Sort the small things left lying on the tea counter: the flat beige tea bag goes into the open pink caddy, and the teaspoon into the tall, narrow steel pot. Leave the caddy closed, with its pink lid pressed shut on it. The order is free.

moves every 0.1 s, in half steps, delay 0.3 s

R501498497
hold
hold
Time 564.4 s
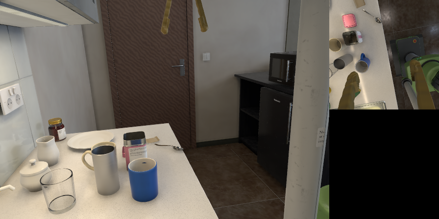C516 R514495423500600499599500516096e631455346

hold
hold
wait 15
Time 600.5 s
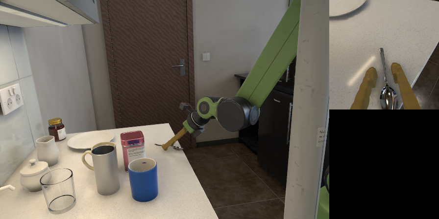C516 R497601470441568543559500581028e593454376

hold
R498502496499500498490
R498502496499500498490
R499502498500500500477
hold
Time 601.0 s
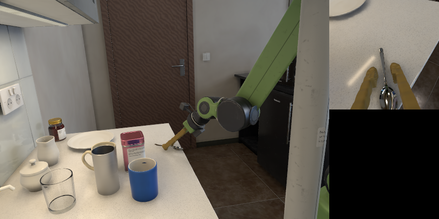C516 R497601470441568543559500581025e593454376

R498502496
hold
hold
hold
hold
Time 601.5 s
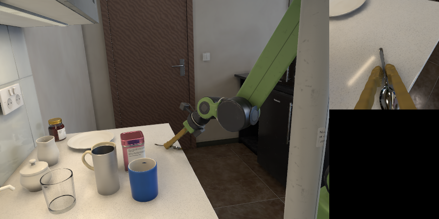C516 R497601470441568543559500581005e593454376

hold
R498482496
R498460495497502499500
R498436490491512500500
R494422487485520500500
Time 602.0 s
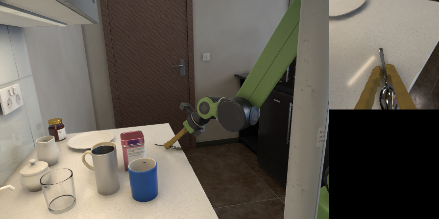C516 R497600470441568543559500581004e593454376

R491418484478524499500
R491422484476526500500
R491424484476528500500
R492424482478530499500
R490424482476530500500
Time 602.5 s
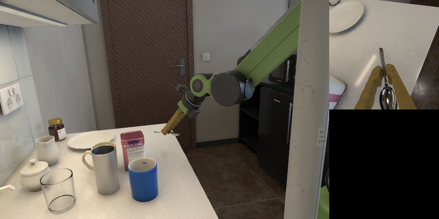C516 R496583468449576541570510570004e607452361

R490426482476528500500
R489430481476528500500
R487434475476528500500
R482446469476528500500
R475456463476528500500
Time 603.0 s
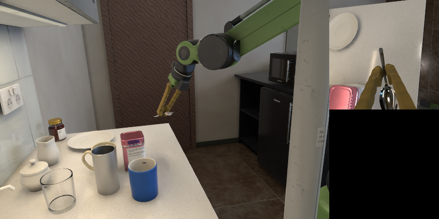C516 R493563464460585534586522545004e616453352

R467470455475528498500
R463480446475528498500
R458492440475528498500
R456496434473528499500
R454500435473528499500
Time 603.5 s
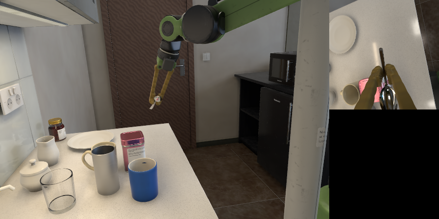C516 R487551455470592524595527514004e617453353

R456500434474528500500
R455500432474528500500
R455500432473528499500
R453498433473528499500
R453498433473528499500
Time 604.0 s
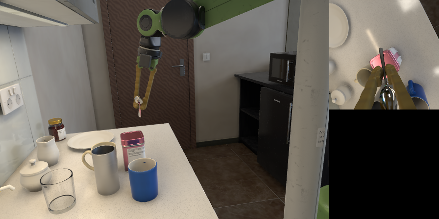C516 R476551440475596511595526485004e610452359

R456498434473528499500
R454498435473528499500
R456498434473528499500
R453498433474528500500
R457498438476526500500
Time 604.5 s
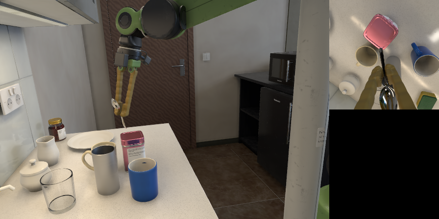C516 R462551421478597492586516452004e602452363

R462498443478524499500
R470500456482518499500
R480498469487512501500
R491498484494506501500
hold
